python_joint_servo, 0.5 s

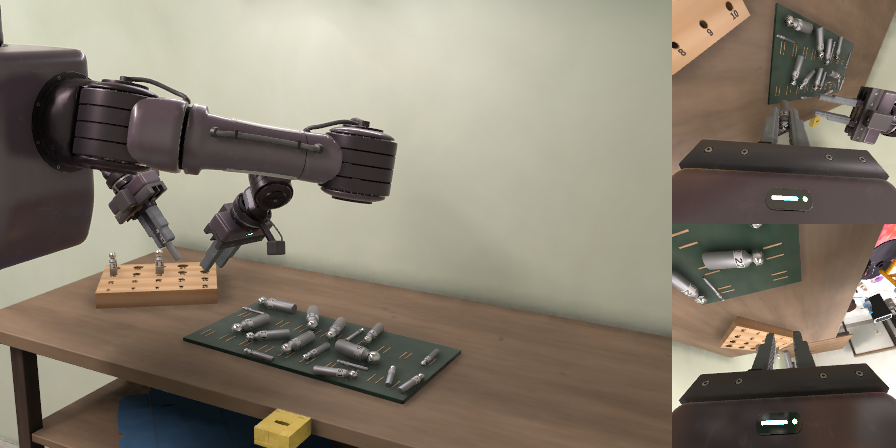R joints 75 57 -86 111 -51 10 64, 456 -86 149, 6 63 -77, -98 17 6, 25. L joints 94 50 -108 106 -40 21 -28, 474 45 169, 0 -65 -76, 0 -76 65, 13. Torso joints 809. Base. Camera -659 -928 586, 85 45 -25, 47 -88 2
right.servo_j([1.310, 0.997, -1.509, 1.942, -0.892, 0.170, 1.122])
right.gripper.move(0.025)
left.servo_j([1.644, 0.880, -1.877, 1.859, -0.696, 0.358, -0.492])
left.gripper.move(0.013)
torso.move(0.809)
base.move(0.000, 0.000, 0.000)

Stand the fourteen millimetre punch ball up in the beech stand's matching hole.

right.servo_j([1.307, 1.206, -1.504, 1.972, -1.031, 0.091, 1.287])
left.servo_j([1.715, 0.697, -1.934, 1.642, -0.867, 0.364, -0.533])
left.gripper.move(0.000)
